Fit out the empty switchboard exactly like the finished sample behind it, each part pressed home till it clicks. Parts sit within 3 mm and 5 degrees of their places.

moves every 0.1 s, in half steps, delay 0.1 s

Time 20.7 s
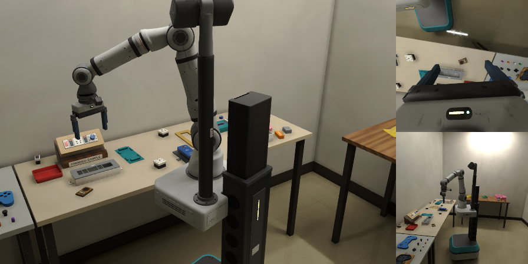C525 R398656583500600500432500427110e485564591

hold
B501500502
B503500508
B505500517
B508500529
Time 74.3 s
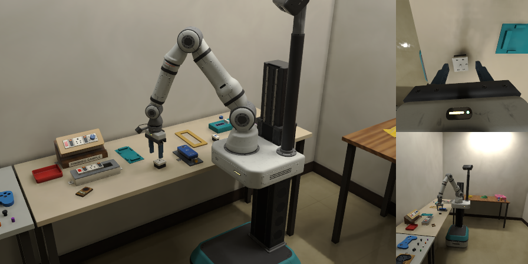C525 R450722663500600500434500575065e492581656

R504502501500500500500
hold
hold
R498518500
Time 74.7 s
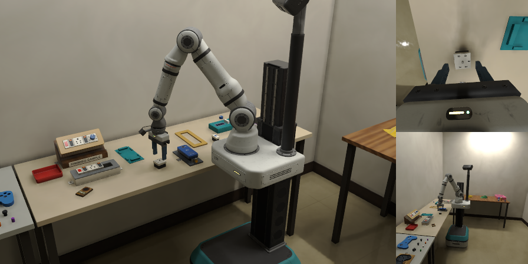C525 R453724664500600500434500575065e491581657

R498534502
R498538502
R500528502500500500470
R502516500
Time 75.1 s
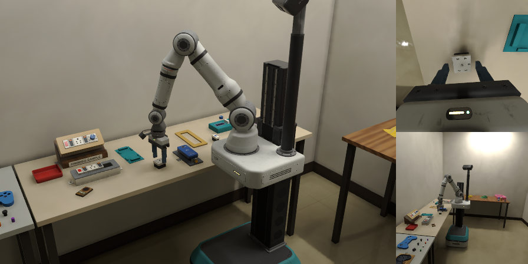C525 R452730664500600500434500575065e486585658

hold
R500500500
hold
hold
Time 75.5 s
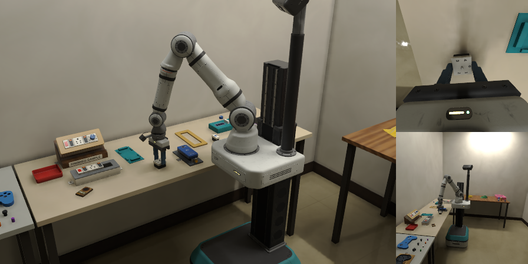C525 R453731664500600500434500575046e485586658

R500494500500502500490
R500468500500502500490
R496438499
R470420494500502500500
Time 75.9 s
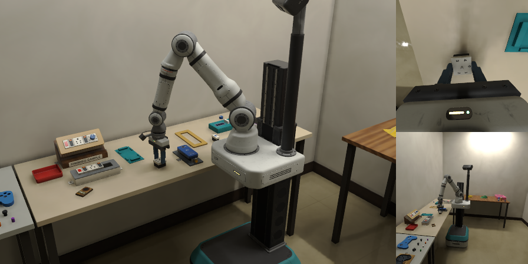C525 R452729664500600500434500575045e487584658

R440422489500504500500
R412446480500506500500
R394472476500508500500
R386490476500510500500
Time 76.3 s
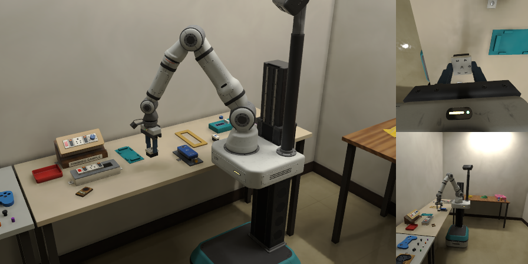C525 R441714662500600500436500577045e494579654

R384498476500510500500
R386500476498510500500
R386502474498508502500
R386504476500508502500
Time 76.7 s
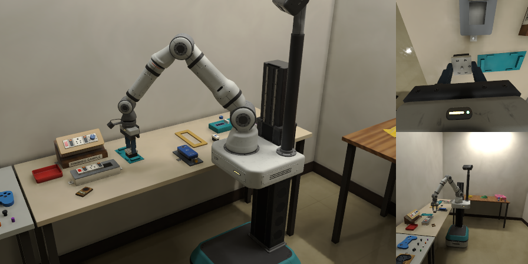C525 R414713656501600500443501582045e479591651

R392510476500508502500
R414520482
R442524488
R472516494
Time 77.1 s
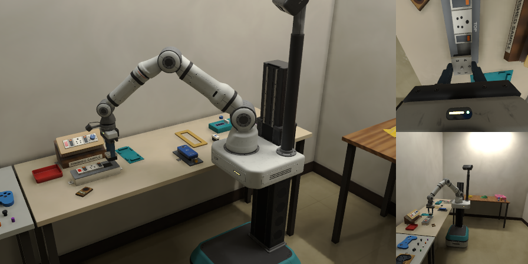C525 R395715652500600500446500584045e470601649

R491506498
R500500500
hold
R500502500
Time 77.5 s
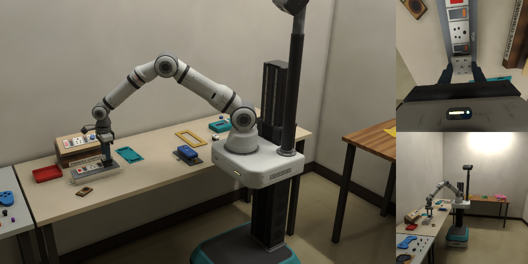C525 R391717651500600500446500584045e467605649

R500512502
R502524502
R502530502
R500528500
